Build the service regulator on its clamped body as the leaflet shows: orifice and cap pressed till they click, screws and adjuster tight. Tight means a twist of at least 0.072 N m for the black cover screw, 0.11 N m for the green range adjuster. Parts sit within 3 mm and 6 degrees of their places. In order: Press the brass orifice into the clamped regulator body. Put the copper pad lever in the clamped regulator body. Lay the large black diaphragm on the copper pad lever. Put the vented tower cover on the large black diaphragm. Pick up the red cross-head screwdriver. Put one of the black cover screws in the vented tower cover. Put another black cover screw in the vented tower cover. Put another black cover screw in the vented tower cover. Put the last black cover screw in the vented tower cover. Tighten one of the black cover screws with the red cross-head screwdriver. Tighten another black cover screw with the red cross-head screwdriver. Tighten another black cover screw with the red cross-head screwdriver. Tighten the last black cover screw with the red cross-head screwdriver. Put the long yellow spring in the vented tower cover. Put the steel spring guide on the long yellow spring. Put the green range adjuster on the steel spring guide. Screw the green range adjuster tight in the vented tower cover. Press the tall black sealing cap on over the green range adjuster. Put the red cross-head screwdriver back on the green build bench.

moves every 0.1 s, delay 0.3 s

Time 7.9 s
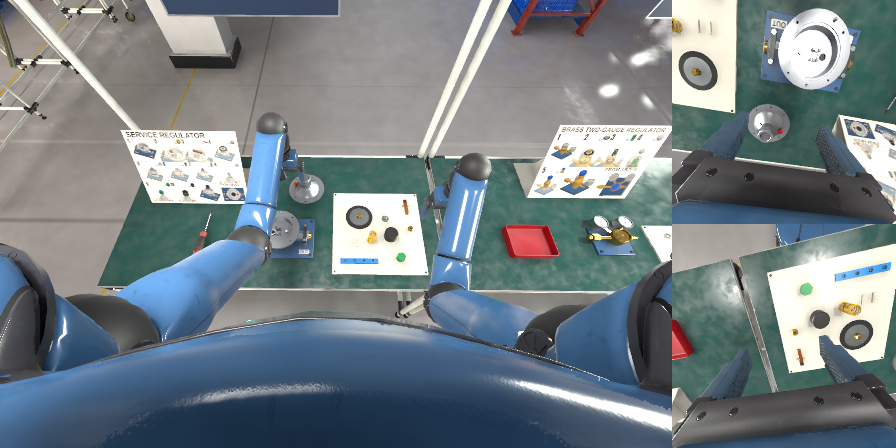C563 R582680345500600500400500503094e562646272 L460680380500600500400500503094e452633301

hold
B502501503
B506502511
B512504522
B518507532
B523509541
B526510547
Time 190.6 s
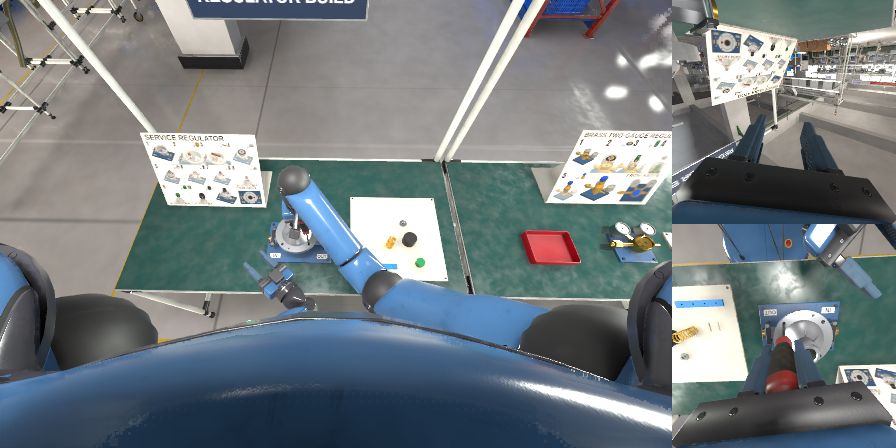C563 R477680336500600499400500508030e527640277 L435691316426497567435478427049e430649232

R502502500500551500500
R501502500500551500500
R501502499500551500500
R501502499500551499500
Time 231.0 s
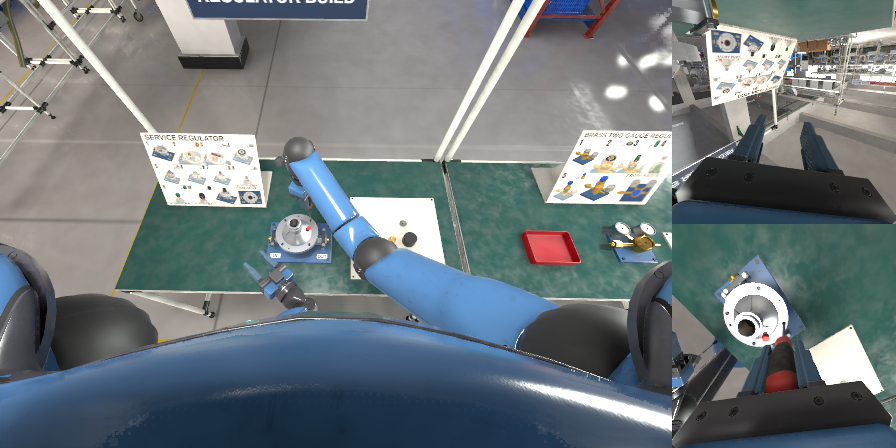C563 R478680359500600500559500580030e522630292 L435691316426497567435478427049e430649232

hold
R501499500
R501496500500497500500
R501496500500477499500
R501497501500456499500
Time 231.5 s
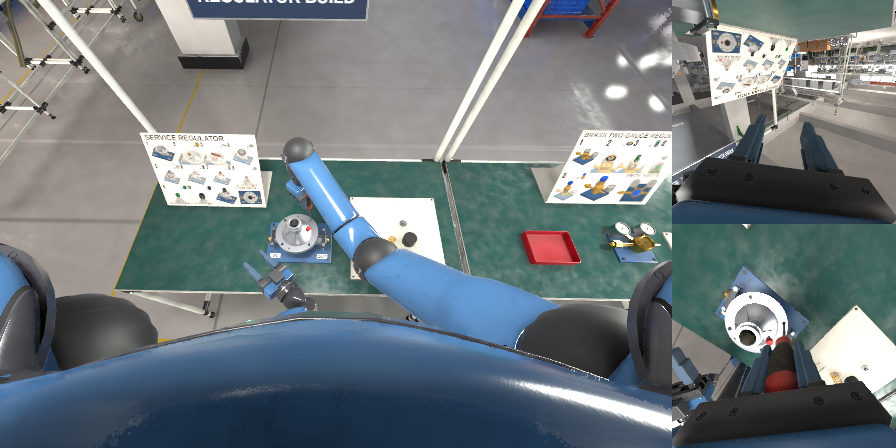C563 R478679359499600500566500575030e522630292 L436691315426497567435478427049e430649232

R500498501500448500500
R500499501500446500500
R500500501500446500500
R500500501499446500500
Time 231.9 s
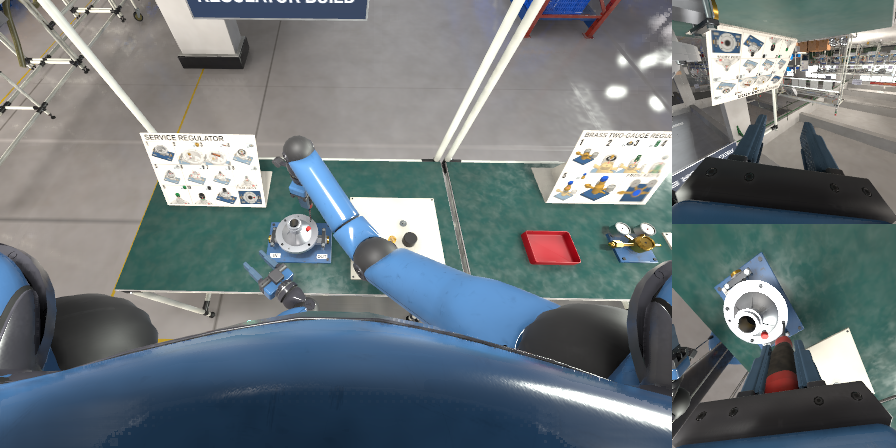C563 R478679359500600500518500598030e522630292 L435691315426497567435478427049e430649232

R500500501500446500500
R499499501500446500500
R499499501500446500500
R499499500500446500500
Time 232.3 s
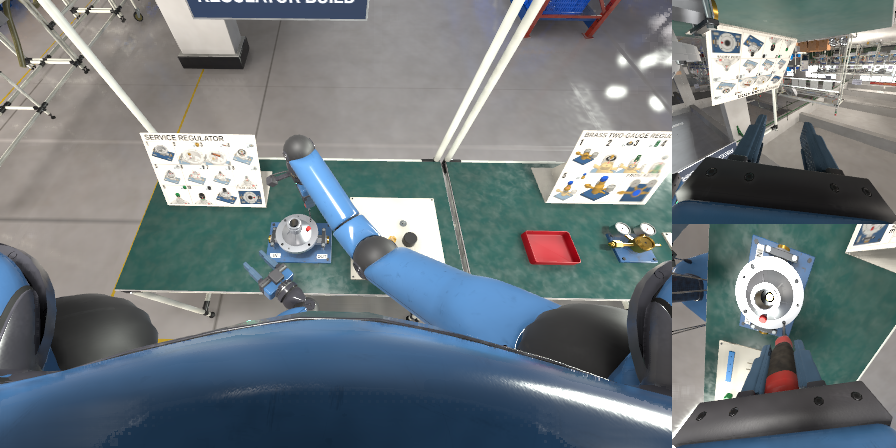C563 R478679359500600500439500579030e522630293 L436691315426497567435478427049e430649232

R499499500500446500500
R498499500500446500500
R498500500500446500500
R499500500500445500500
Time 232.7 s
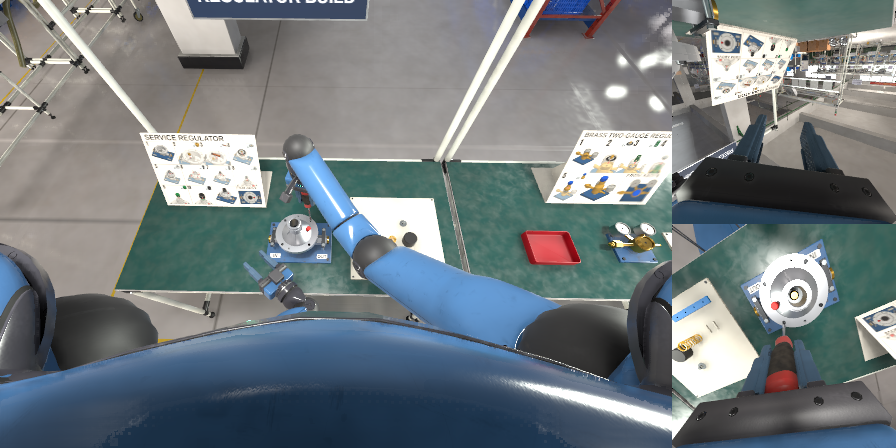C563 R478679360500600500400500509030e522629293 L436691315426497567435478427049e430649232

R499499499500445500500
R499499499500446500500
R499500498500446500500
R500500498500446500500
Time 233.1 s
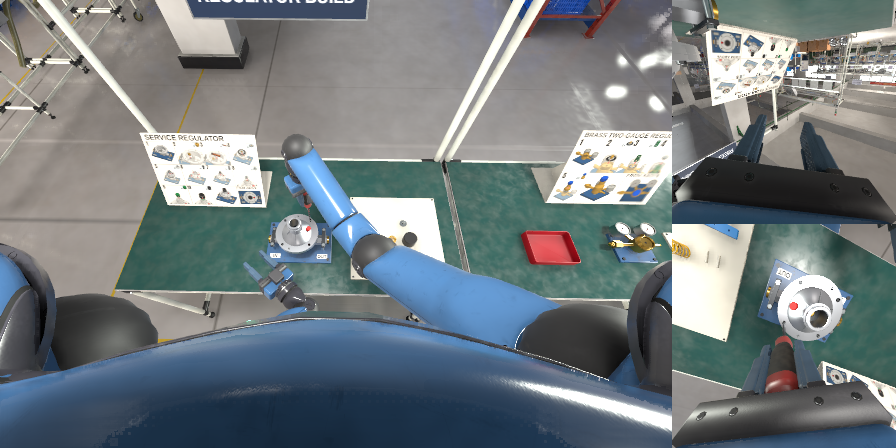C563 R477679360500600500434500425030e521629293 L436691315426497567435478427049e430649232

R500499498500446500500
R500499499500446500500
R500500499500446500500
R501500499500446500500
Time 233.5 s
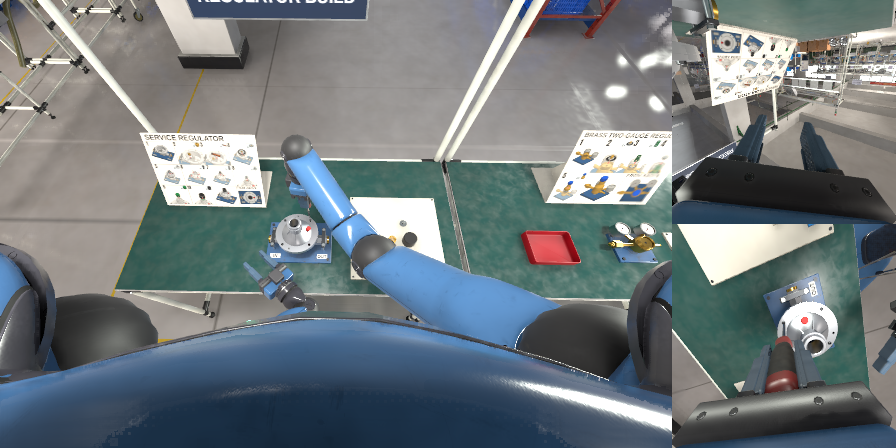C563 R477679359500600499501499400030e521629293 L436691315426497567435478427049e430649232

R501499498500446500500
R501499498500450500500
R500503499500469501500
R500506500500493501500
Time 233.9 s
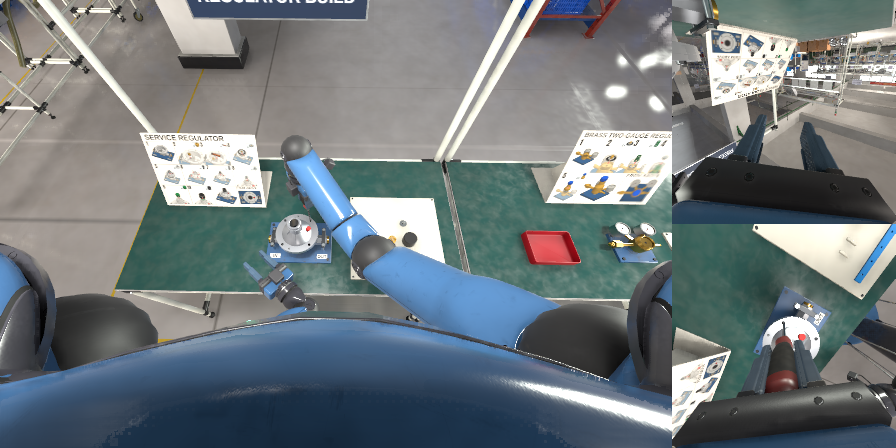C563 R477679359500600500575499433030e521629293 L436691315426497567435478427049e430649232

R500504500500521500500
R499503500500543500500
R499503500499553500500
R499502501499555501500
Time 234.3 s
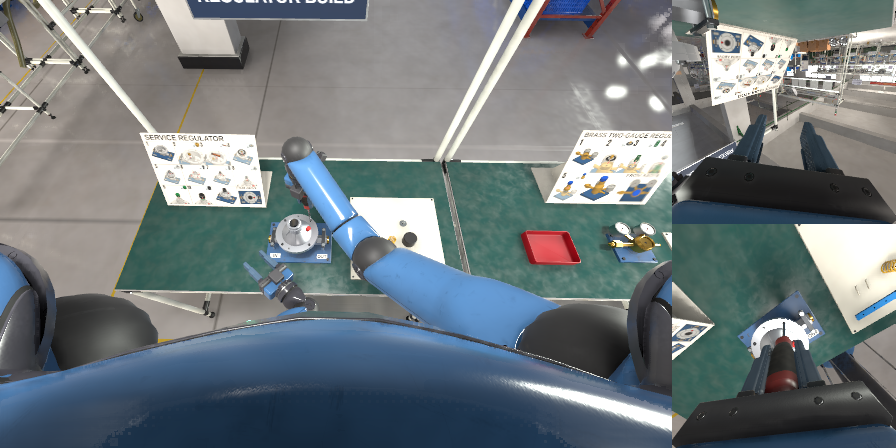C563 R477680359500600500583500444030e521630293 L435691316426497567435478427049e430649232

R499502501500555501500
R499502501500555501500
R500502501500555501500
R500502501500555501500
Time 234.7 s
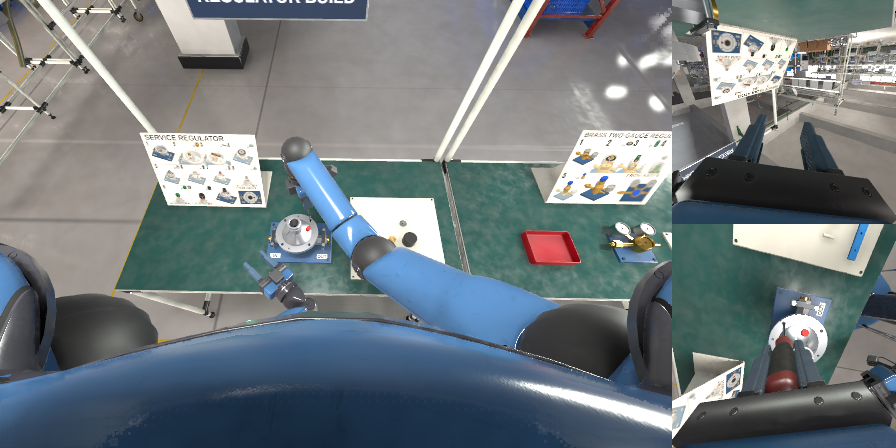C563 R477680359500600500516500401030e521629293 L435691316426497567435478427049e430649232

R500502501500555501500
R500502501500554501500
R501502501500555501500
R501502501500555501500
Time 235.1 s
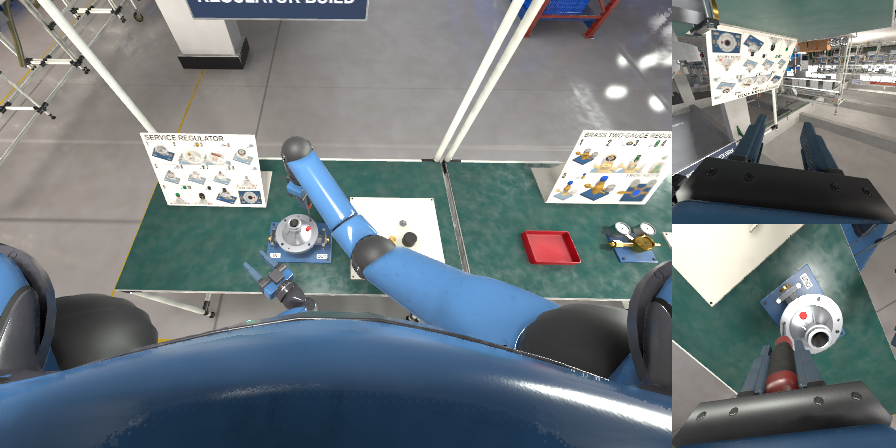C563 R477680360500600500430500429030e521629293 L435691316426497567435478427049e430649232

R501502501500555500500
R501502501500555500500
R501502500500555500500
R502502500501555500500
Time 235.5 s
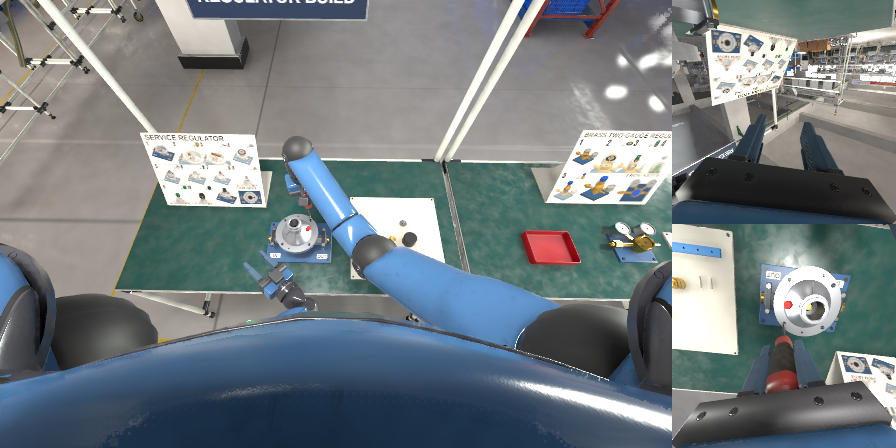C563 R478680360500600500400500504030e521629294 L435691316426497567435478427049e430649232

R502502500501555500500
R502502500500555500500
R501502500500555500500
R501502499500555500500
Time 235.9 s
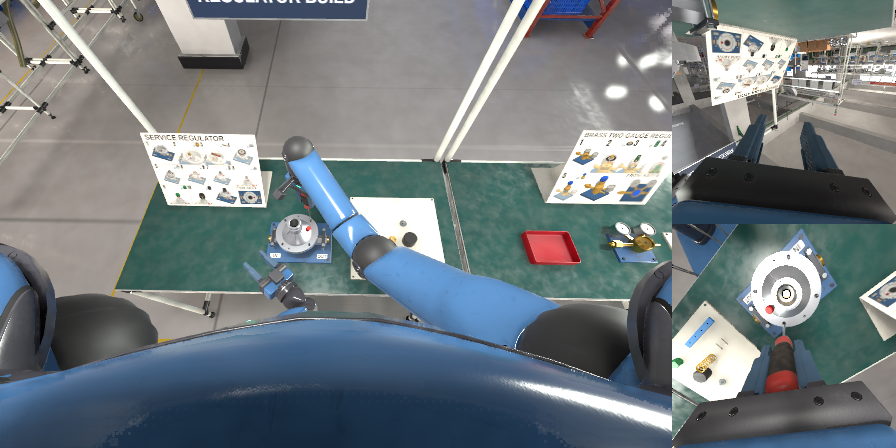C563 R478680360500600500436500577030e522629293 L435691316426497567435478427049e430649232

R501502499501555500500
R501502499500555500500
R500502499500555500500
R500502499500551499500
